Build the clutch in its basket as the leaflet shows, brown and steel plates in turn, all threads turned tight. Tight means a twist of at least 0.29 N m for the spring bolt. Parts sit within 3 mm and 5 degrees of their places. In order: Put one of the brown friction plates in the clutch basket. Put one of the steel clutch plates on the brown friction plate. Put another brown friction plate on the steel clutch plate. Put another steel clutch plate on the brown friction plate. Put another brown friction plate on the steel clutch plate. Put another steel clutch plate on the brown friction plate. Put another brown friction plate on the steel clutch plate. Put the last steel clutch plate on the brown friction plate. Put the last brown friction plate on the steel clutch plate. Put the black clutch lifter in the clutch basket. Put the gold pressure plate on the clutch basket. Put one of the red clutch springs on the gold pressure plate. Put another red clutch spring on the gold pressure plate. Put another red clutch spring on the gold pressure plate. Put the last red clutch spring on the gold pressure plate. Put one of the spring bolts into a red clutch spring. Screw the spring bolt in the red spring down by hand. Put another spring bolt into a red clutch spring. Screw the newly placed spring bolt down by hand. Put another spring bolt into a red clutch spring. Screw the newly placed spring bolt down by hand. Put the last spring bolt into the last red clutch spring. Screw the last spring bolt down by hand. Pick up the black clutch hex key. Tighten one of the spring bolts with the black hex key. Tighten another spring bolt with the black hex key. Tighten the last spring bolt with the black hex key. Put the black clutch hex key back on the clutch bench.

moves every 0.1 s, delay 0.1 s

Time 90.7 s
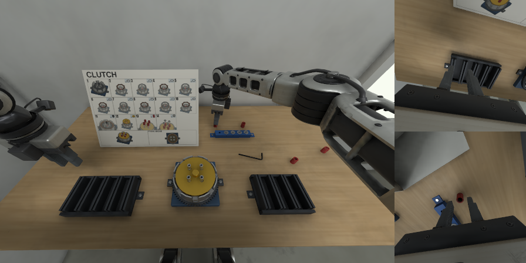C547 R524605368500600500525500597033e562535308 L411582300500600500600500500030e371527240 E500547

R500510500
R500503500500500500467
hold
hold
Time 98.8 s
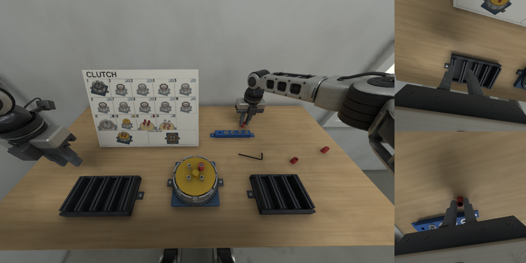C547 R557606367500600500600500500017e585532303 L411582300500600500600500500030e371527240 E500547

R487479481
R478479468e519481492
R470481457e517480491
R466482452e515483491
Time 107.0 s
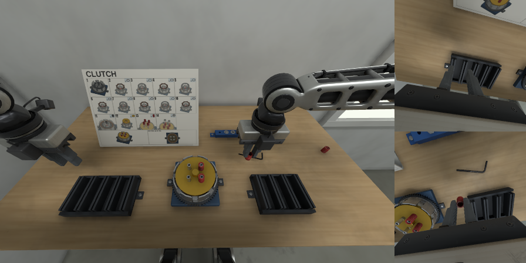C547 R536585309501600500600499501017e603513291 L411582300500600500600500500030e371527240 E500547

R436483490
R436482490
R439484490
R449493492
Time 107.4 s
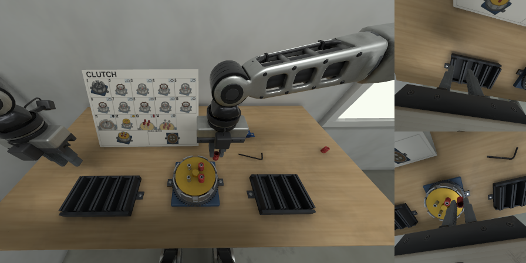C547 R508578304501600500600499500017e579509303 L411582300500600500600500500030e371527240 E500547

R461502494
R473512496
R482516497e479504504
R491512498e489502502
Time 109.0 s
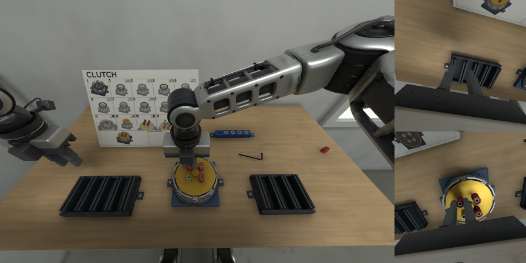C547 R495590302500600500600500501017e564515308 L411582300500600500600500500030e371527240 E500547

R500500500500500500500
hold
R500498500
R500492500
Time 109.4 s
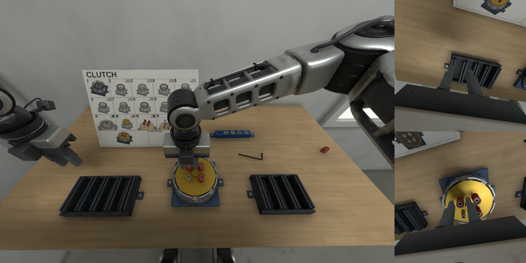C547 R495590302500600500600500501027e564515308 L411582300500600500600500500030e371527240 E500547

R500486500
R500485500
R500487500
R500492500
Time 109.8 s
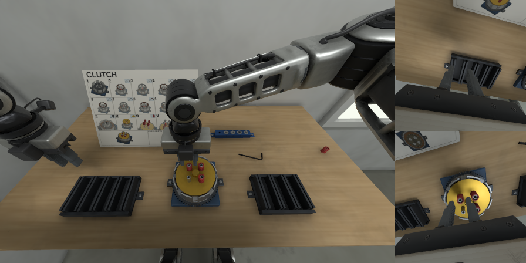C547 R495585302500600500600500501027e565512307 L411582300500600500600500500030e371527240 E500547

R500497500
hold
R500500500
R502500500500500500505
R515501503
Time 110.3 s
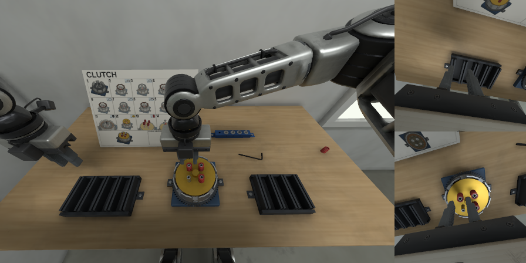C547 R495584302500600500600500501027e565512307 L411582300500600500600500500030e371527240 E500547

R532503507e531497494
R548505510
R558505512
R564505512
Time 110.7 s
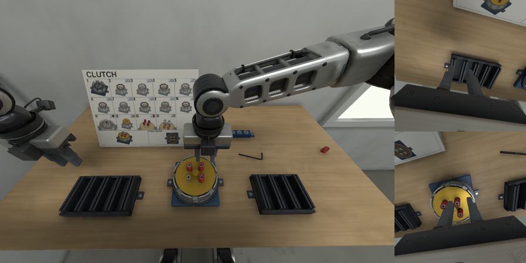C547 R510585305500600500600500501032e577511305 L411582300500600500600500500030e371527240 E500547

R565506512
R564506513e553504466
R563506513e547504463
R563505513e543506460
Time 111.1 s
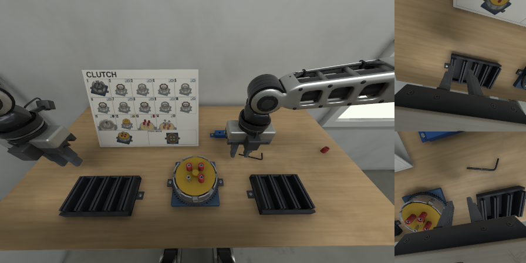C547 R541588311499600500600501501032e607514288 L411582300500600500600500500030e371527240 E500547

R564505513
R564505513
R564506513
R564506513
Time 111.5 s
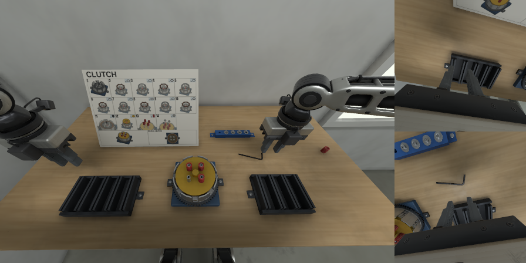C547 R565590316499600500600501501032e619518275 L411582300500600500600500500030e371527240 E500547

R564505513500500499500e515506470
R564505513e511504475
R563505513
R563506513
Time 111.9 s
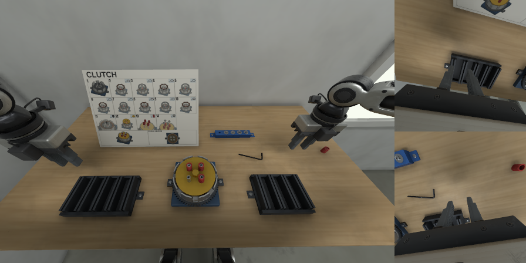C547 R596592322500600500600500500032e627522259 L411582300500600500600500500030e371527240 E500547

R563506513
R563508513
R560511513
R549513511
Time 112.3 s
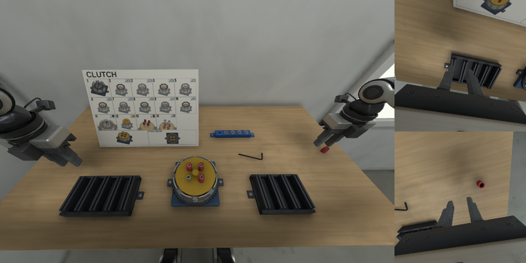C547 R623596327499600500600501500032e627524258 L411582300500600500600500500030e371527240 E500547

R534513509e495499512
R517509505e497497508
R506502503e499499503
hold
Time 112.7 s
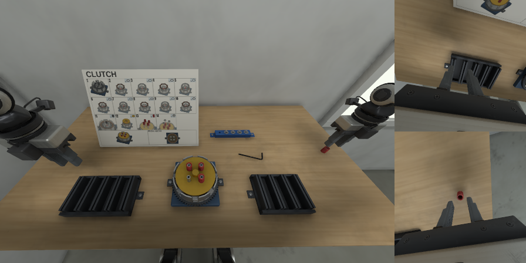C547 R632600330500600500600500500032e626524261 L411582300500600500600500500030e371527240 E500547

hold
R499501500
hold
hold
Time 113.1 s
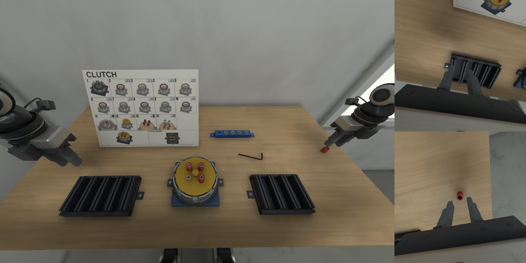C547 R632600330500600500600500501032e626524261 L411582300500600500600500500030e371527240 E500547

R499500500
hold
hold
hold
R500508501
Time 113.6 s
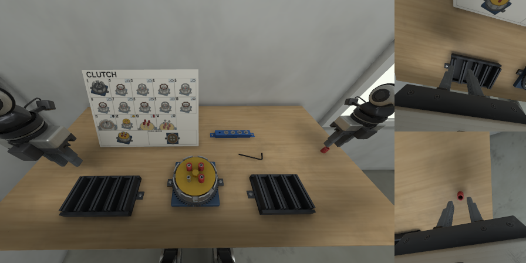C547 R632600330500600500600500501032e626524261 L411582300500600500600500500030e371527240 E500547

R500516502
R500519502
R500516501
R500509500
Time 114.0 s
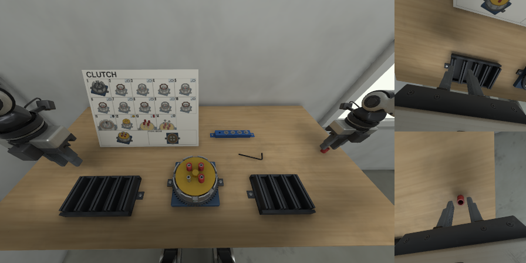C547 R632606330500600500600500500032e626526263 L411582300500600500600500500030e371527240 E500547

R500503500500500500468
hold
hold
hold
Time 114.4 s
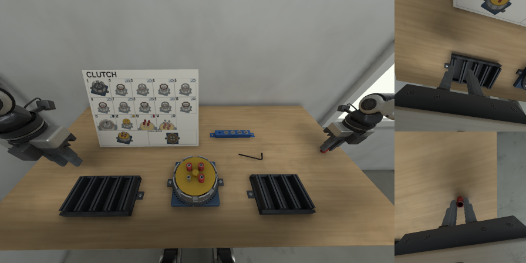C547 R632608330500600500600500500017e625526263 L411582300500600500600500500030e371527240 E500547

R500499500
R500495500
R499490499
R489484497
R475480493
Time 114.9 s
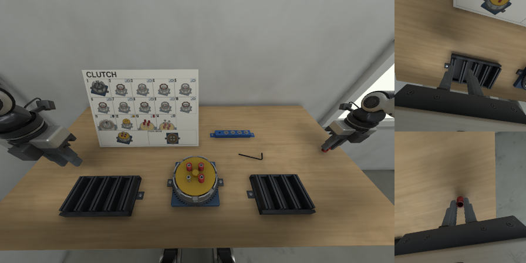C547 R630604330500600500600500500017e626525261 L411582300500600500600500500030e371527240 E500547

R457482489
R444486485
R438488483
R437488483e499495501
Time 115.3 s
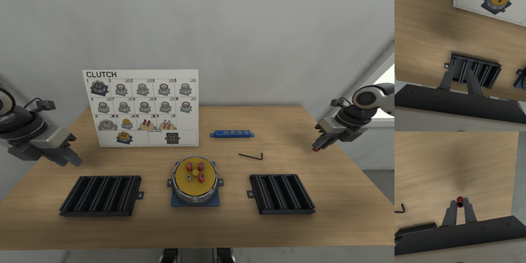C547 R609597324501600500600499501017e628524257 L411582300500600500600500500030e371527240 E500547

R437488483e497493508
R436488482e495491513
R436488482
R436488483
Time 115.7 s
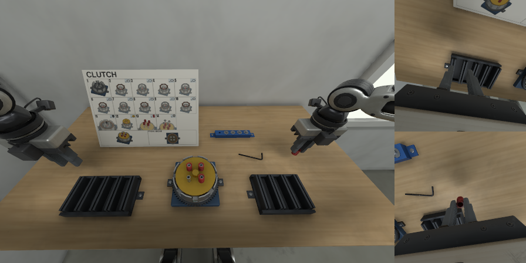C547 R585592317501600500600499500017e627522259 L411582300500600500600500500030e371527240 E500547

R436488483
R436488483
R436488483e472485541
R436488483e467482542
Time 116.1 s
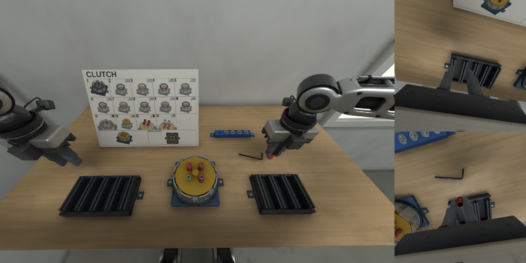C547 R558587310501600500600499501017e620518273 L411582300500600500600500500030e371527240 E500547

R437488483e460484542
R437488483e453487541
R436488482e448486538
R436488483e444486533
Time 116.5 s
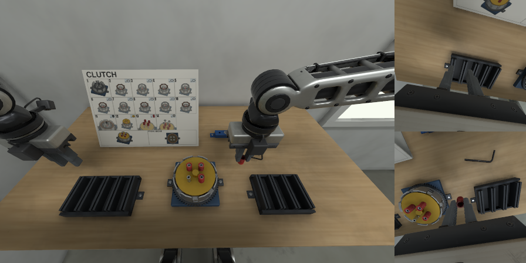C547 R531582303501600500600499501017e603511291 L411582300500600500600500500030e371527240 E500547

R437488483
R440489484
R451497487
R463505490
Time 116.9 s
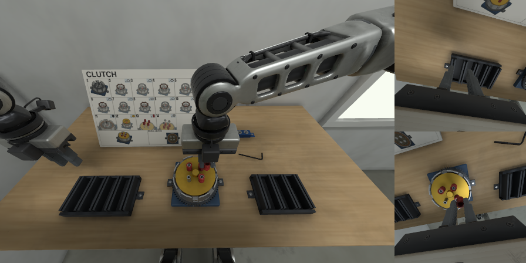C547 R503577295501600500600499500017e572506304 L411582300500600500600500500030e371527240 E500547

R475513494
R483516496
R491512498
hold
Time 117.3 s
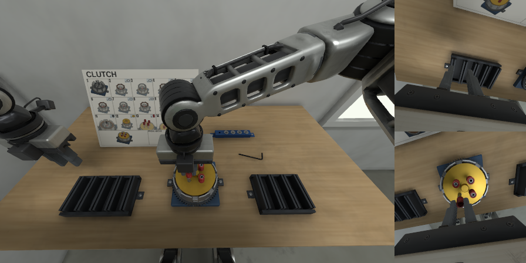C547 R495583293501600500600499500017e563509307 L411582300500600500600500500030e371527240 E500547

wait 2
R500500500
hold
R501499500
hold
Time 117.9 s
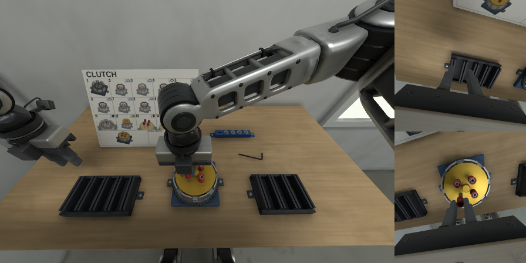C547 R495583293500600500600500500017e563509307 L411582300500600500600500500030e371527240 E500547

hold
hold
R500503500
R500505499
R500507499
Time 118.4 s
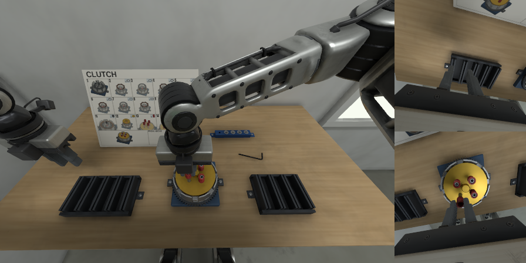C547 R495583293500600500600500500017e563509307 L411582300500600500600500500030e371527240 E500547

R500508500e500501501
R500514500e497502501
R500518500e497507502
R500513500
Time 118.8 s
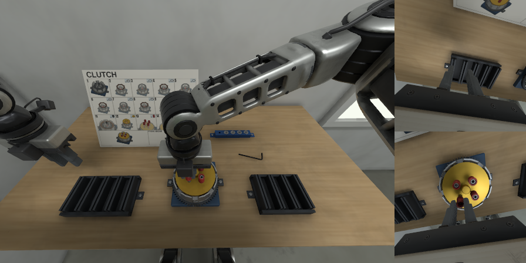C547 R495588293500600500600500500017e561511307 L411582300500600500600500500030e371527240 E500547

R500504500500499500510
R500500500500499501509
hold
hold
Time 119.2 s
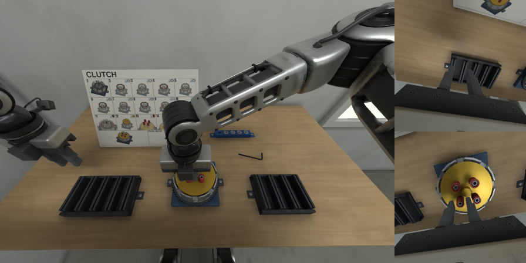C547 R495590293500600500600500501026e562512307 L411582300500600500600500500030e371527240 E500547

R500499500
R500493500
R500486500
R500484500
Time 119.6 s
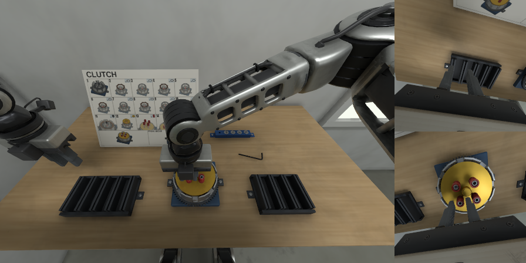C547 R495589292500600500600500501026e562512307 L411582300500600500600500500030e371527240 E500547

R500486500
R500492500
hold
hold
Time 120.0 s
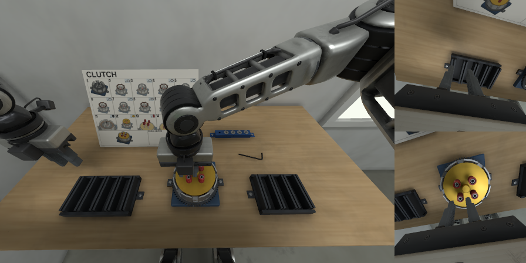C547 R495584293499600500600501501026e563509307 L411582300500600500600500500030e371527240 E500547

R506493509500490499490
R513488520500478499500
R522497533500468500500
R528510542500461500500
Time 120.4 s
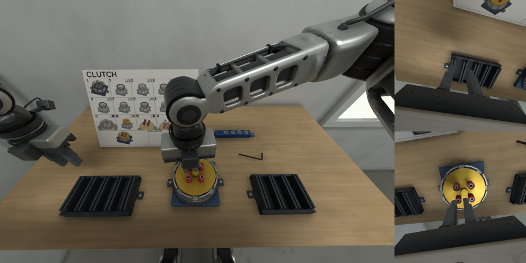C547 R499581298500600500597500522016e570510306 L411582300500600500600500500030e371527240 E500547

R531517547500458500500e530515496
R531518548501457500500e526514495
R531518548501456500500e523515495
R532519547500455500500e517515496
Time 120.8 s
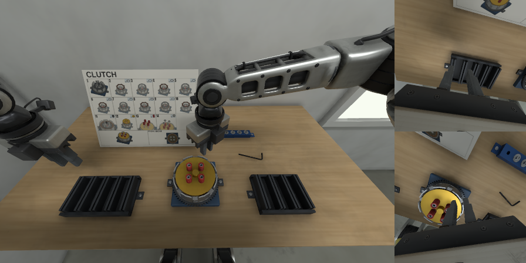C547 R510586316500600500573500569016e579515304 L411582300500600500600500500030e371527240 E500547

R532518548500456499500
R531518547501456499500
R530517546501457500500
R529516544501459500500
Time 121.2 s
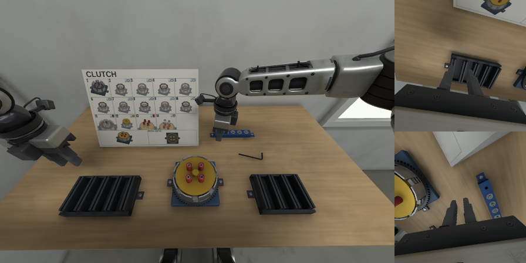C547 R523594336500600499517500599016e585521303 L411581300500600500600500500030e371527240 E500547

R523513536501467500500
R515509525501476500500e496506502
R507504513501486500500e496501502
hold
